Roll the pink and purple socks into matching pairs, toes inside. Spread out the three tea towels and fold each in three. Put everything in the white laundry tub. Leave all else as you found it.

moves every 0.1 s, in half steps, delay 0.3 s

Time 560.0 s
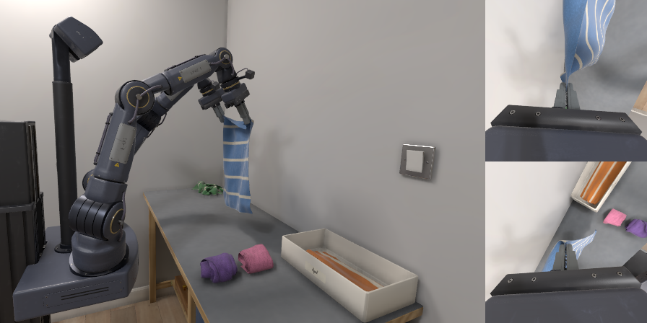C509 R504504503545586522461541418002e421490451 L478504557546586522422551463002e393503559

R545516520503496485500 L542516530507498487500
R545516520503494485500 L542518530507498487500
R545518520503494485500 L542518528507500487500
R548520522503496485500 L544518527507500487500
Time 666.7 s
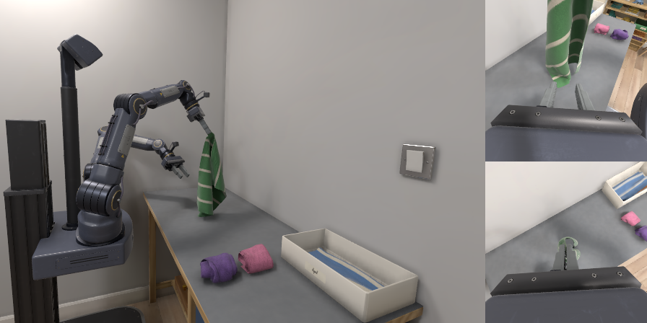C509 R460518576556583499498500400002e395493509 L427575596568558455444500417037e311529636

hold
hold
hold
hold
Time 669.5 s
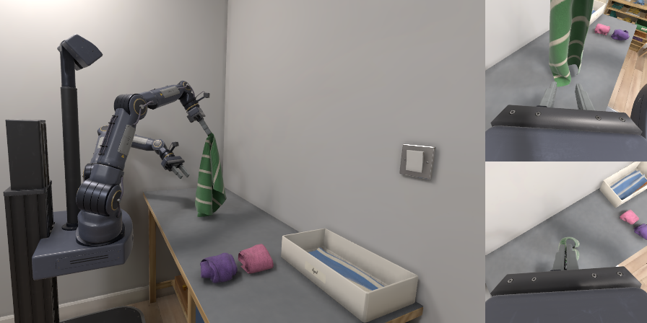C509 R460519576556583498497500400002e395493509 L427575596568558455445500417037e311529636

hold
hold
hold
hold
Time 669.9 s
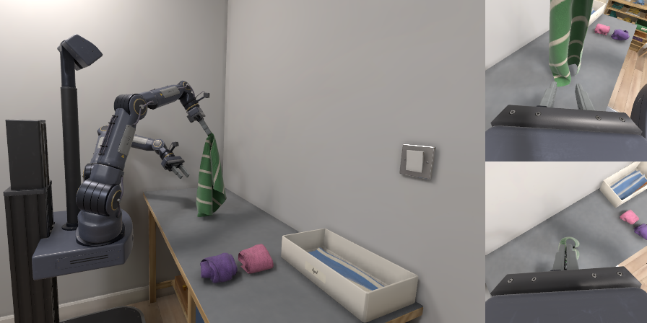C509 R460519576556583498497500400002e395493509 L427575596568558455445500417037e311529636

hold
hold
hold
hold
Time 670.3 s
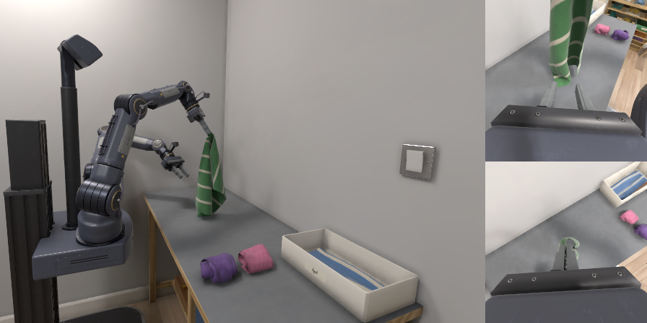C509 R460519576556583498497500400002e395493509 L427575596568558455445500417037e311529636

R499492494502502501500
R499482492
R500470490504504501500
R498460489507506500500
R498454486508506499500
R497454483508508499500
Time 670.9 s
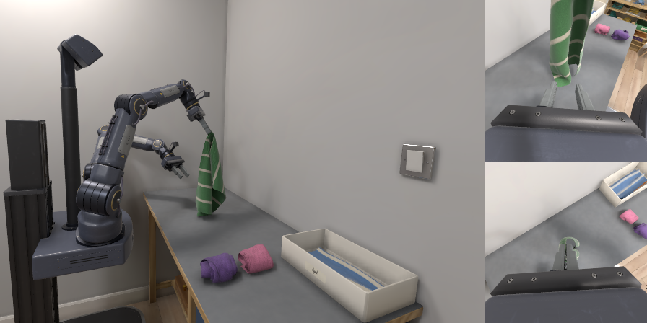C509 R460516575555583499496501400002e395493509 L427575596568558455445500417037e311529636

R500456483507508500500
R501464486507506500500
R501470486510508500500
R499476484510508500500
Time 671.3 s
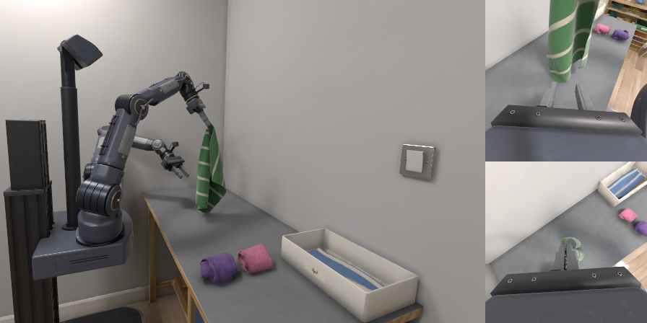C509 R459507572556583501491507401002e396494510 L427575596568558455445500417037e311529636

R499484487510508503500
R501492488513510502500
R501496488516512505500
R499498487518512506500
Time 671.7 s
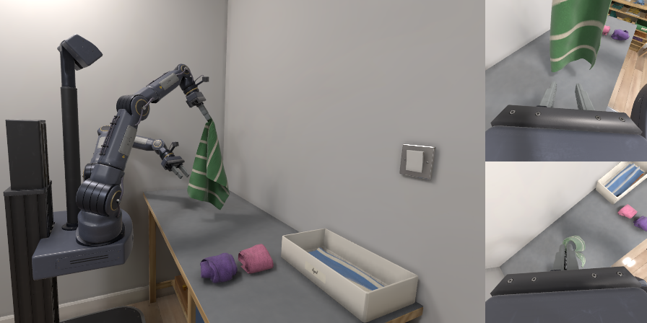C509 R460501570555583503486513402002e397494509 L427575596568558455445500417037e311529636

R499498487518512506500
R498498489518512506500
R500498490518510506500
R501498488519510504500
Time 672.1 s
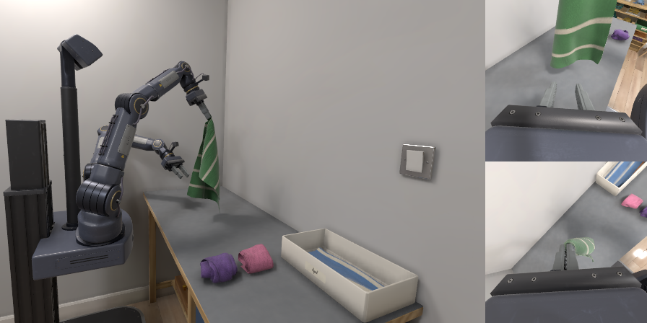C509 R460500568553585509477524406002e396492504 L427575596568558455445500417037e311529636

R500498490519512504500
R499498492518512506500
R499498494518512506500
R500498493518512506500
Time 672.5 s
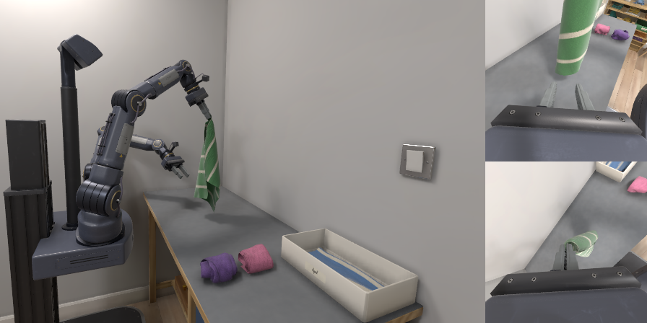C509 R460500566551585516468536412002e396490498 L427575596568558455445500417037e311529636

R501498496516514505500
R500498497515516506500
R498498499513516507500
R498500496511518505500
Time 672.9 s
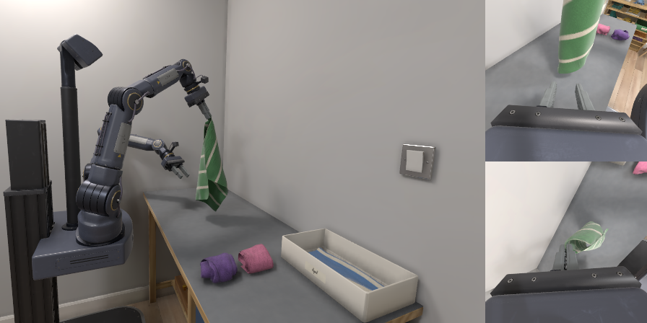C509 R460500566549584523459545421002e396488493 L427575596568558455445500417037e311529636

R498502496511518505500
R498502496510518507500
R500502497510518507500
R500502497509516504500
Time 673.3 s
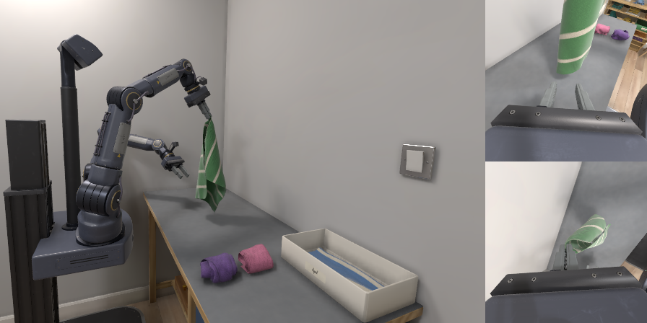C509 R460500566548584524447550431002e395488493 L427575596568558455445500417037e311529636

R500502497506512502500
R498500496503508502500
hold
hold
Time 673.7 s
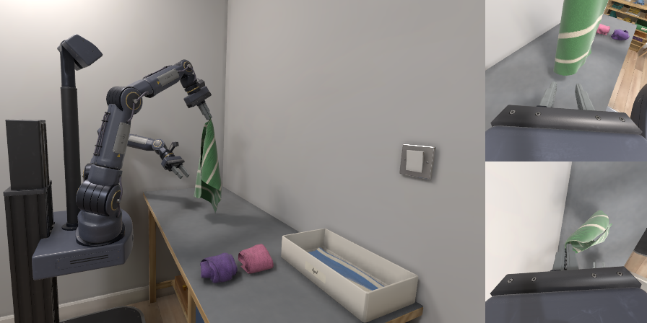C509 R460501566548585524437552442002e395488493 L427575596568558455445500417037e311529636

hold
hold
hold
R501498496
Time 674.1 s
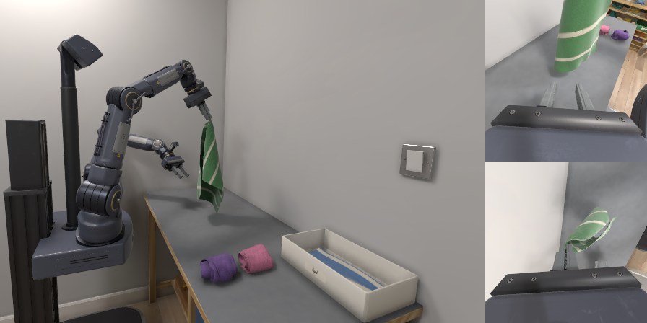C509 R460501566547585524435552444002e395488494 L427575596568558455445500417037e311529636

hold
hold
hold
hold
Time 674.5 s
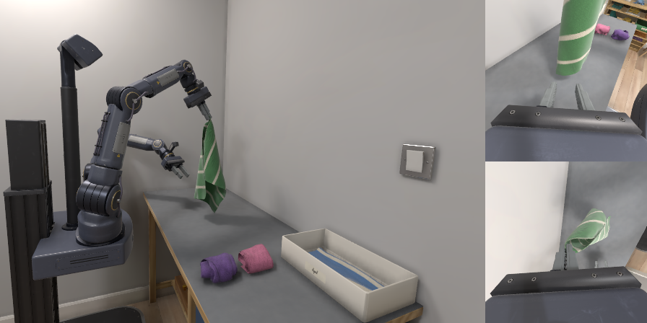C509 R461501566547585524435552444002e395488494 L427575596568558455445500417037e311529636

hold
hold
hold
hold
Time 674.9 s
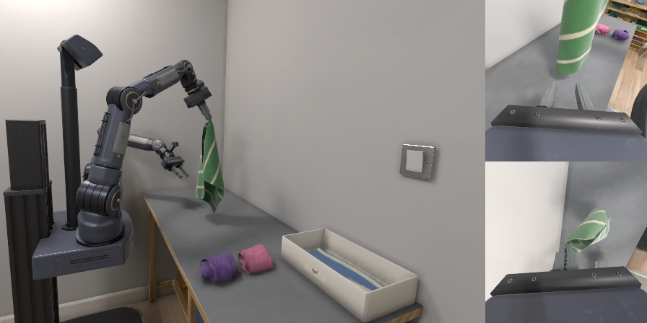C509 R461501566547585524435552444002e395488494 L427575596568558455445500417037e311529636

hold
hold
hold
hold
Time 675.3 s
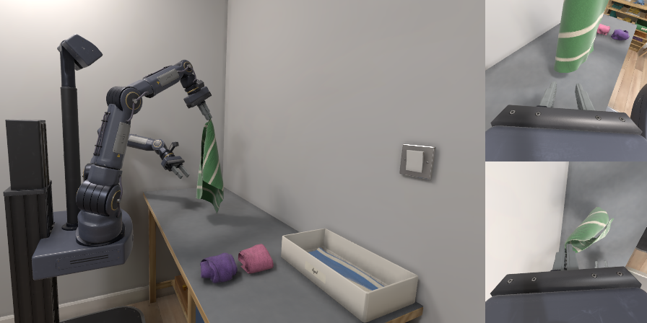C509 R461501566547585524435552444002e395488494 L427575596568558455445500417037e311529636

hold
hold
hold
hold
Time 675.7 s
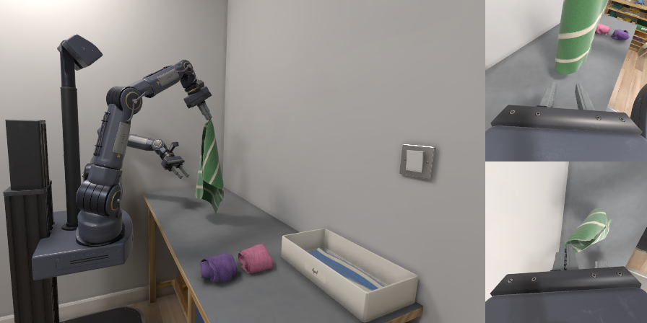C509 R461501566547585524435552444002e395488494 L427575596568558455445500417037e311529636

hold
hold
hold
hold
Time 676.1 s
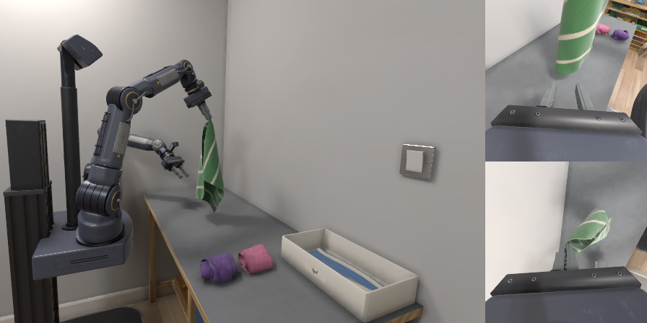C509 R461501566547585524435552444002e395488494 L427575596568558455445500417037e311529636

hold
hold
hold
hold
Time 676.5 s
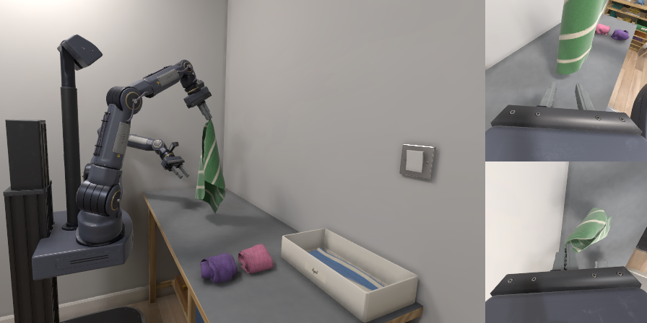C509 R461501566547585524435552444002e395488494 L427575596568558455445500417037e311529636

hold
hold
hold
hold
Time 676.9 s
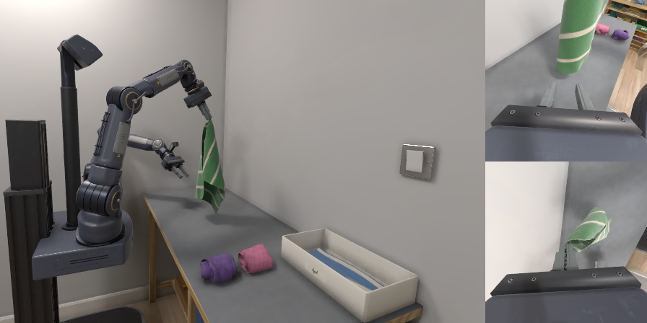C509 R461501566547585524435552444002e395488494 L427575596568558455445500417037e311529636

hold
hold
hold
hold
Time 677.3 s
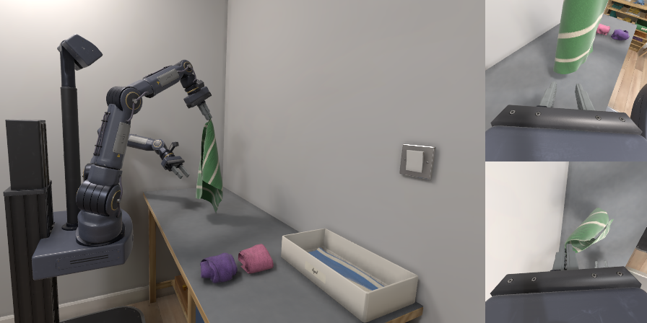C509 R461501566547585524435552444002e395488494 L427575596568558455445500417037e311529636

hold
hold
hold
hold
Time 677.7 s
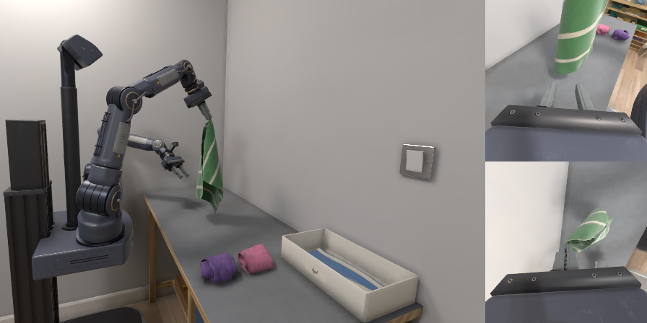C509 R461501566547585524435552444002e395488494 L427575596568558455445500417037e311529636

hold
hold
hold
R498498496502502501500 L496498495500496500507
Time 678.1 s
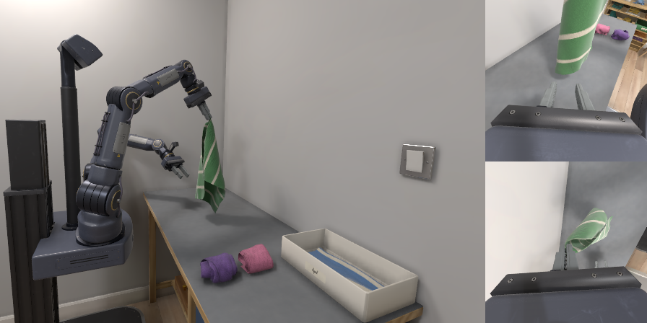C509 R461501566547585524435552444002e395488494 L427575596568558455445500417037e311529636

L494496491500492503500
R501498496504504501500 L491492486503488507500
R502500497504506501500 L487492483505482511500
R501500498504508501500 L485492479505478511500
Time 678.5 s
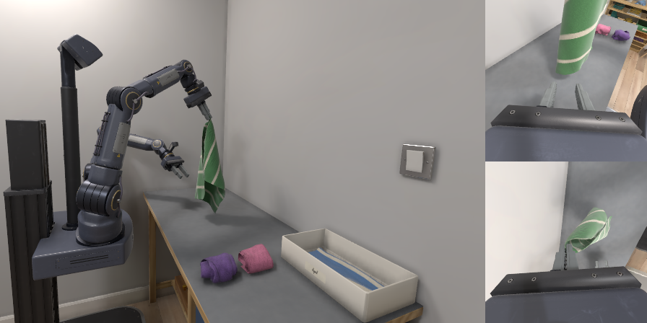C509 R460501566547585524435552445002e395488494 L427575595569558457447500415044e311526634

R501498498503508502500 L486492478505478511500
R503498500503506502500 L486492478503478512500
R503498500504506501500 L488494476503478512500
R503498500504508501500 L489496477505478511500
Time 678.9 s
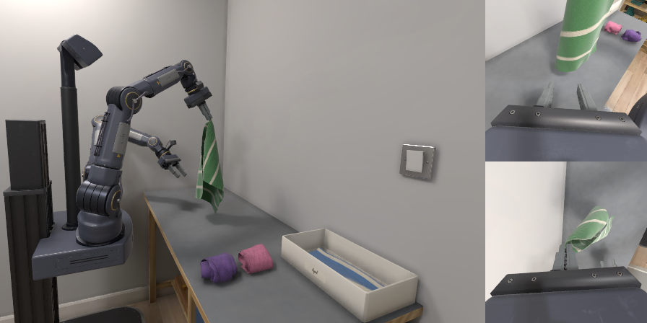C509 R461501566547585524431552450002e395489494 L424573591569565470461499408044e310511621

R501498498506508502500 L491496479505478511500
R503498500506506502500 L492496477505478514500
R503498500504506501500 L495498476505476514500
R502498501503508502500 L498500476502476511500e516484475
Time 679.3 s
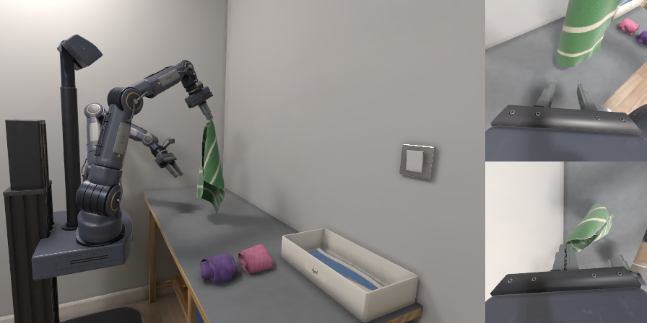C509 R462501566548585524428553455002e396489495 L422572587567572483477499403044e311498604

R502498501504508501500 L499500477501476508500e518490486
R502500501506508502500 L502498477501476506500e521488485
R502498501507508500500 L503498475500474503500e522486479
R502498504507510500500 L506500475499474502500
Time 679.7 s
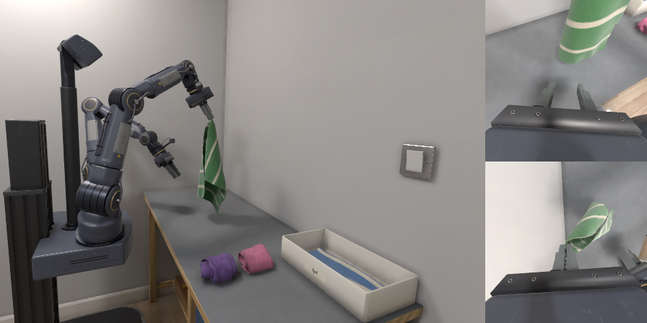C509 R463501567548584524425553460002e396489496 L421573582562578497496500400044e315494597

R501498506507510500500 L507502473499474502500
R500498507507510500500 L508502471499472502500
R501498506507510500500 L508502469499474502500
R500498507507508500500 L508502469499474502500
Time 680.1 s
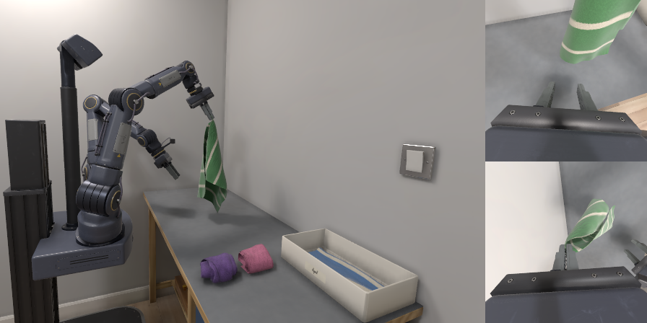C509 R463501568549584525423555468002e396489497 L423573577560580509515500401044e321490591

R500498507507508500500 L508502471499472502500
R500498507507510500500 L508502471499474502500
R500500510508510499500 L509504474499474502500
R499500512508510499500 L508504476499474502500
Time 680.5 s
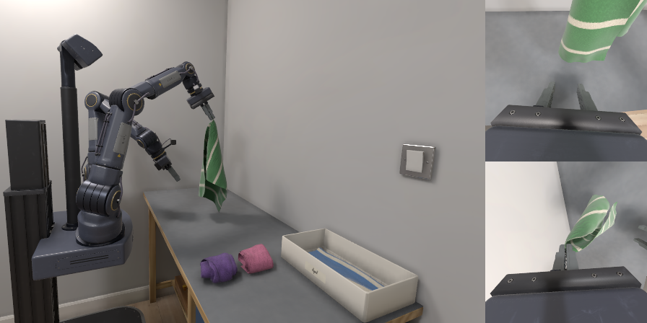C509 R464501570550582526420556477002e395490498 L425574571555581521535500406044e328487580

R499498509507510500500 L508502476502474501500
R500498510506508502500 L508502481504476498500e528500451
R500500510506510502500 L509504484505476496500
R499500512506510502500 L513502489507478493500
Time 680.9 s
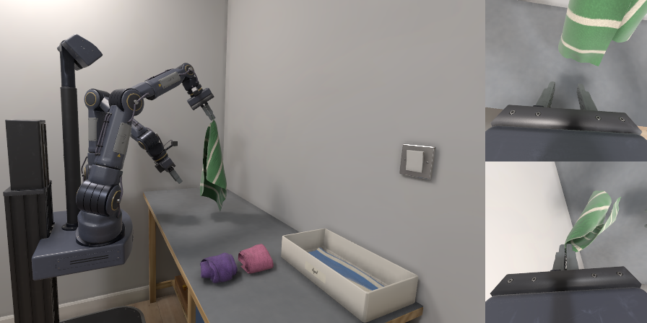C509 R464501573552581526419557486002e395490499 L427575566549581531553500415044e335485567

R496498512506510502500 L517500487510478490500
R498498513508510503500 L519502491510476490500
R498500513508510503500 L522504494509478491500
R498500516508510503500 L525504496510478493500
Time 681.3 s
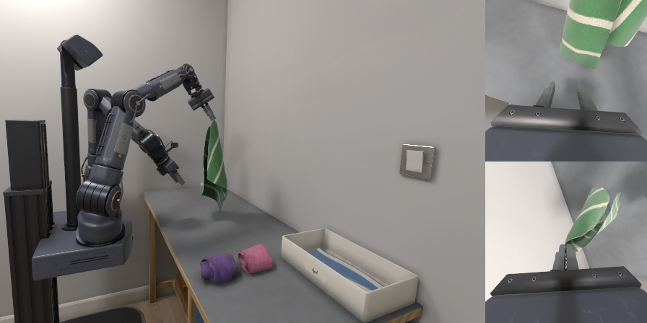C509 R464502575553581526417556494002e395491503 L430575563546577544567502426044e341486554

R498498516508510503500 L526502499510478493500
R497500518508510503500 L527504500511478491500e540524445
R495500516506510502500 L528504503511478491500
R495500516506510502500 L526504504509478491500
